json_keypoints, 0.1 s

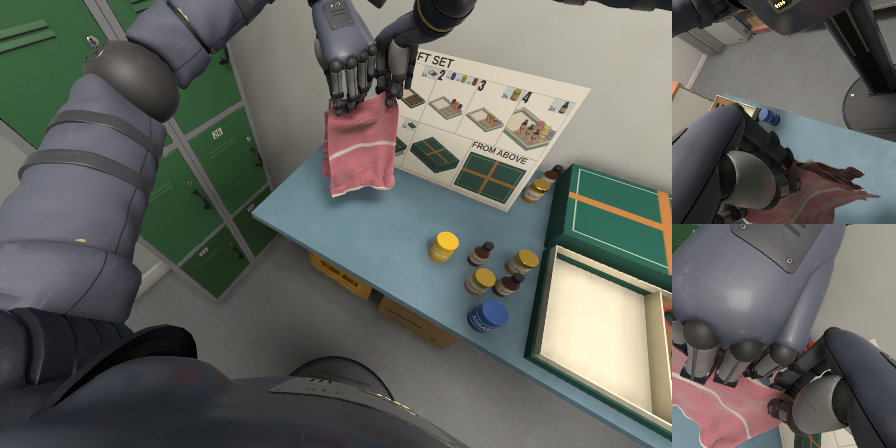R 573 38 317, 0 0 -100, 81 58 0, 0, tips 14 36 125, 21 51 126, 4 52 125, -12 47 121, -28 49 109. L 521 111 318, 6 -8 -99, 82 57 0, 0, tips 15 -36 125, 21 -52 126, 3 -50 127, -12 -47 122, -27 -49 110. Base. Head 14 55. Camera 120 18 550, 56 14 -82, 24 -97 0
{"right": {"points": [573.0, 37.3, 436.6, 564.6, 31.8, 316.6, 581.0, 43.5, 316.6], "thumb": [14.2, 36.5, 124.9], "index": [21.3, 51.1, 125.6], "middle": [3.5, 52.2, 125.5], "ring": [-12.5, 46.8, 121.4], "little": [-27.6, 49.1, 109.3]}, "left": {"points": [513.8, 120.8, 437.5, 529.0, 116.8, 318.1, 512.7, 105.3, 318.0], "thumb": [14.7, -36.3, 125.3], "index": [20.8, -51.9, 125.9], "middle": [3.2, -50.2, 127.1], "ring": [-12.2, -47.1, 121.8], "little": [-27.2, -48.9, 109.7]}, "base": [0.0, 0.0, 0.000], "head": [0.246, 0.960]}

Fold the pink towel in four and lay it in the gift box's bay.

{"right": {"points": [573.0, 37.3, 436.6, 564.7, 31.8, 316.6, 580.9, 43.4, 316.6], "thumb": [16.6, 57.2, 117.0], "index": [20.3, 41.6, 121.9], "middle": [4.5, 46.8, 123.0], "little": [-27.3, 49.3, 109.2]}, "left": {"points": [513.8, 120.9, 437.5, 529.0, 116.9, 318.1, 512.6, 105.4, 318.1], "thumb": [16.7, -57.4, 117.5], "index": [19.9, -41.2, 121.7], "middle": [5.0, -41.4, 123.1], "ring": [-12.1, -47.8, 121.8], "little": [-27.1, -48.8, 109.7]}, "base": [0.0, 0.0, -0.015]}
